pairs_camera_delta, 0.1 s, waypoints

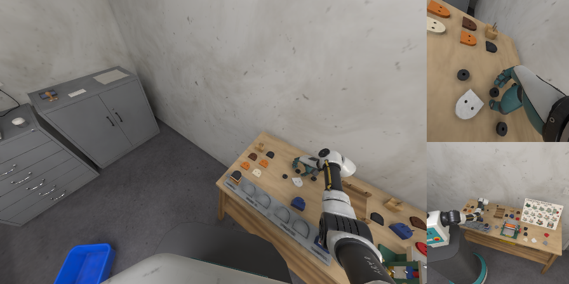R 480 158 797, 0 66 75, -33 -71 63, 40, tips 15 19 124, 23 74 125, 6 74 125, -10 40 66, -21 39 60. Base. Camera 727, 0 -66 -75

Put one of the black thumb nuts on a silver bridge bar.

position x=+0 y=+3 z=+4 rotation rx=+0.1 ry=+0.0 rz=-0.5 grip=-1 thumb thumb_x=+0 thumb_y=+0 thumb_z=+0 index index_x=+0 index_y=+0 index_z=+0 middle middle_x=+0 middle_y=-1 middle_z=+0 ring ring_x=+0 ring_y=+0 ring_z=-1 little little_x=+0 little_y=+0 little_z=-1 | base forward=+1 left=+1 turn_left=+0.0
